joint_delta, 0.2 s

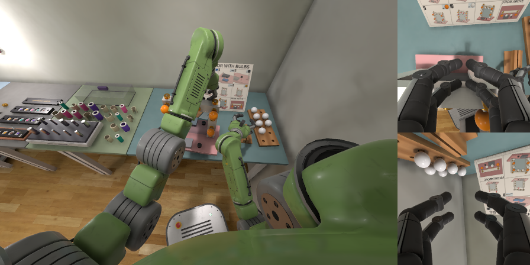R joints -1 -29 27 124 107 85 111, 463 -369 941, 61 -70 -37, 76 65 4, 34, tips 18 -25 147, 18 25 147, -18 25 147, -18 -25 146. L joints -41 39 64 21 126 132 -126, 566 -189 1069, 31 -15 -94, -43 -90 0, 4, tips 19 10 146, 18 -10 146, -18 -10 146, -18 11 147. Torso joints 635. Base. Camera 104 -22 1471, 55 -15 -82, -27 -96 0

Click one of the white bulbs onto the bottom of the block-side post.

R605601557403529656413500t500500500i500501500m500501501r500500500 L499494505500498504498501t500500500i500500500m500500500r500500500 B500500500
